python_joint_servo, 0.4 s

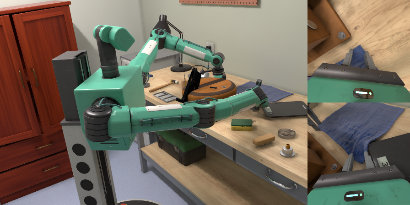R joints 83 -22 -95 31 -48 44 -57, 675 367 838, 1 81 -59, 100 -2 0, 33. L joints -23 110 5 99 107 -69 11, 490 577 836, 0 -1 -100, 0 100 -1, 35. Torso joints 494. Camera 521 -1220 1536, -22 90 -38, 98 19 -11
right.servo_j([1.451, -0.379, -1.663, 0.538, -0.835, 0.769, -1.000])
right.gripper.move(0.033)
left.servo_j([-0.401, 1.926, 0.085, 1.733, 1.867, -1.196, 0.194])
left.gripper.move(0.035)
torso.move(0.494)

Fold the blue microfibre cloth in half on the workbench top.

right.servo_j([1.450, -0.381, -1.662, 0.533, -0.835, 0.772, -1.001])
right.gripper.move(0.023)
left.servo_j([-0.404, 1.925, 0.086, 1.732, 1.867, -1.194, 0.193])
left.gripper.move(0.025)
